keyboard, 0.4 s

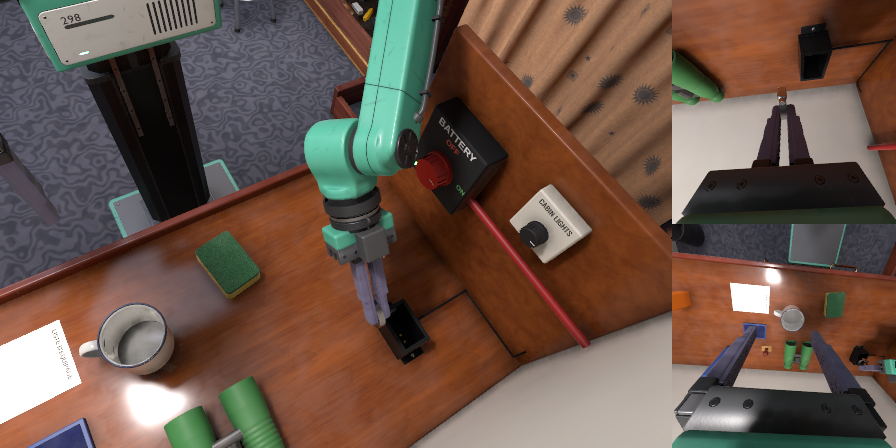R -254 390 176, 1 100 0, 86 -1 52, 80. L 133 577 175, 32 73 -61, 88 0 47, 8. Camera 1576, 12 88 46, 99 -13 0

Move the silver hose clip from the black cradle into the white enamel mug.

R> a54 s33 L> a94 s15 i5 e4 j2 x8
